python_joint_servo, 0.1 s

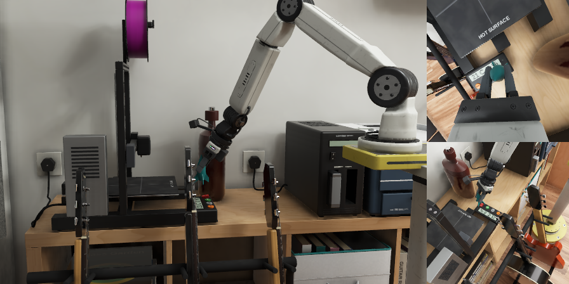R joints 47 46 106 105 13 55, 501 -362 143, 50 -23 -83, -42 -91 0, 20. Camera 647 877 406, -14 -98 -15, -99 14 0
arm.servo_j([0.822, 0.810, 1.843, 1.836, 0.221, 0.966])
arm.gripper.move(0.020)

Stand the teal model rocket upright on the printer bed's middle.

arm.servo_j([0.793, 0.851, 1.723, 1.454, 0.228, 1.348])
arm.gripper.move(0.016)
